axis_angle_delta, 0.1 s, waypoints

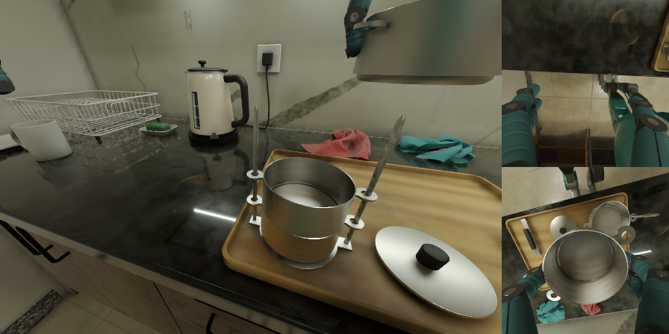R 418 -67 1095, 1 0 -100, 17 99 0, 98, tips 0 -58 146, 12 57 147, -12 57 147. L 275 343 1065, 0 0 -100, 0 -100 0, 126, tips 0 75 145, 12 -74 147, -12 -74 147. Base. Head 18 30. Camera 194 27 1068, 82 26 -50, 30 -95 0

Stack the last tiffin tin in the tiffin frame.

right position: -0.4 0.8 0.1; rotation: 0.00 -0.04 -1.00 3.3; gripper: 8.3; thumb: 0.0 3.0 -0.1; index: 0.0 -2.6 0.0; middle: 0.0 -2.5 0.0
left position: 0.0 0.0 0.0
base: 0.0 0.0 0.0
